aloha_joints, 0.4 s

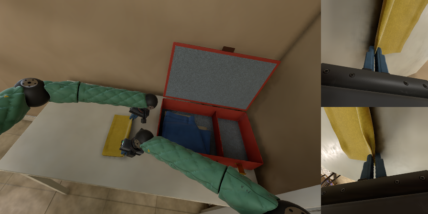R joints 98 50 -119 120 -77 44 -136, 625 -115 29, -9 48 -87, 23 -84 -48, 6. L joints 86 6 -102 70 83 -105 -101, 848 -59 28, -9 48 -87, -23 84 49, 4. Torso joints 606. Base. Camera 357 -304 799, 64 10 -76, 30 -95 12
[1.502, 0.107, -1.780, 1.218, 1.442, -1.833, -1.769, 0.04, 1.711, 0.866, -2.071, 2.094, -1.347, 0.771, -2.371, 0.06, 0.606, 0.000, 0.000, 0.000]

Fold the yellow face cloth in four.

[1.497, 0.078, -1.783, 1.181, 1.437, -1.842, -1.778, 0.02, 1.694, 0.894, -2.060, 2.085, -1.323, 0.768, -2.421, 0.04, 0.606, 0.000, 0.000, 0.000]
